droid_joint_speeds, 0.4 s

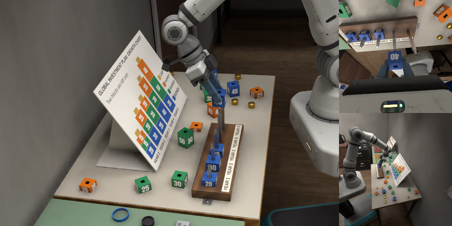R joints -3 18 111 10 80 16, 426 57 197, -48 15 -86, -31 -95 0, 35. Torso joints 454. Base. Camera 594 1162 861, -2 -84 -54, -99 8 -8

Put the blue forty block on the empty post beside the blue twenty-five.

[0.00, 0.03, 0.02, 0.00, -0.04, 0.00, 1.00, 0.000, 0.000, 0.000, 0.000]
